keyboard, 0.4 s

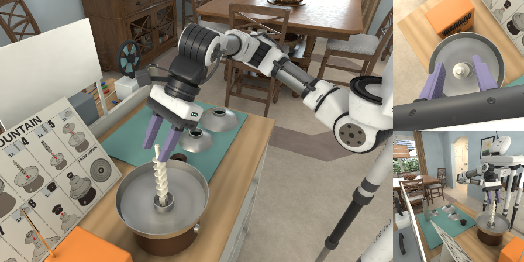R -83 366 403, -40 84 -36, -67 0 74, 44. Base. Camera 654, 0 62 79, 100 0 0

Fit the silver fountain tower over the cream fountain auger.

> d14 r32 w23 e1
